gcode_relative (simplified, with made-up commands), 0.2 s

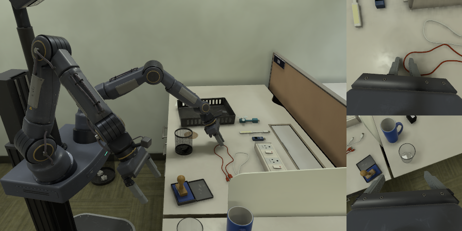R 497 -261 223, 50 -4 -87, -7 -100 0, 110. L 699 351 20, 49 -1 -87, -2 -100 0, 25. Camera 716 -872 796, -20 87 -45, 98 21 -3

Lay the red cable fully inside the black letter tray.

T2 G91 G1 X1.8 Y0.3 Z-5.0
